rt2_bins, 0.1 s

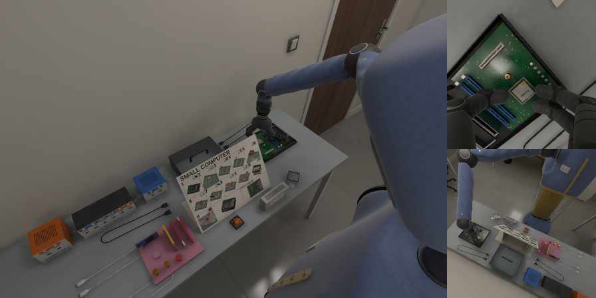R 773 -598 36, 0 0 -100, 78 63 0, 43, tips 0 -34 158, 15 32 160, -15 32 160. Base. Camera 135 196 1065, 52 -42 -74, -65 -76 -3

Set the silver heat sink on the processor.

0 128 128 134 128 128 128 184 128 128 128 128 128 128 128 128 128 128 128 128
